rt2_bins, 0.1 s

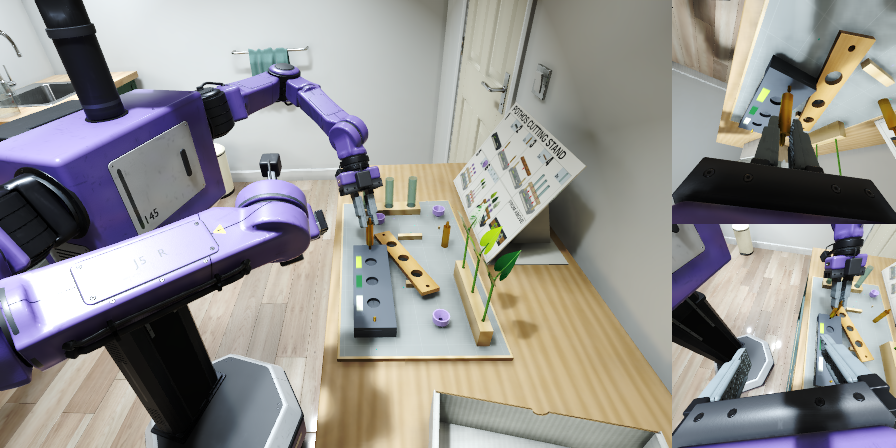R 395 -48 1087, -31 69 -66, 83 54 17, 94. L 460 224 945, 34 -47 -81, 81 59 0, 17. Base. Camera 642 -479 1449, -29 77 -57, 95 31 -6

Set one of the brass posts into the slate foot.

0 128 128 128 128 128 128 0 128 129 127 128 128 128 255 128 128 128
